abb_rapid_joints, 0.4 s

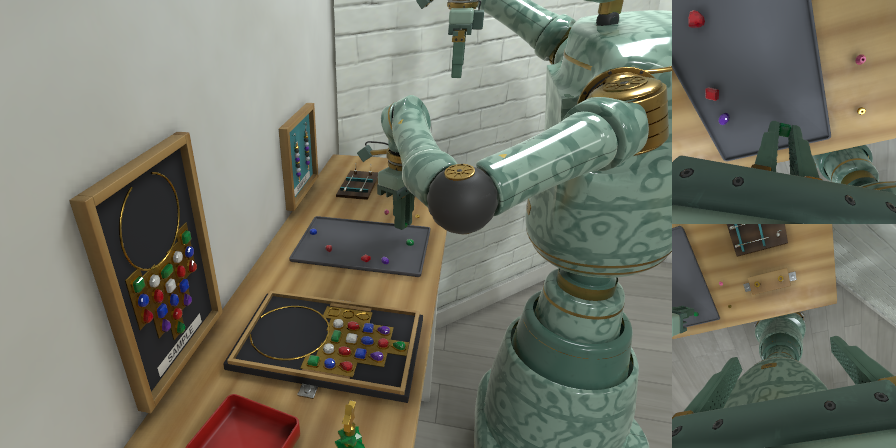R joints 125 32 -79 117 -101 126 -133, 334 -101 300, 0 0 -100, 0 -100 0, 110. L joints 82 45 -79 120 119 -117 84, 409 177 53, -1 0 -100, -48 -88 0, 14. Torso joints 324. Base. Camera 301 1080 558, 23 -84 -49, -97 -25 -4
T_ROB_R: MoveAbsJ [125.4,31.5,-78.9,116.8,-100.8,125.6,-133.5], vmax, fine, tool0;
T_ROB_R: g_MoveTo 110.0;
T_ROB_L: MoveAbsJ [81.5,45.4,-79.3,119.9,119.1,-116.5,83.5], vmax, fine, tool0;
T_ROB_L: g_MoveTo 13.7;
Set_torso [324.0];
Set_base [0.0,0.0,0.0];

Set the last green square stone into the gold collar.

T_ROB_L: MoveAbsJ [80.5,59.5,-75.5,113.3,119.8,-114.1,73.4], vmax, fine, tool0;
T_ROB_L: g_MoveTo 7.0;
Set_base [0.0,0.1,0.0];
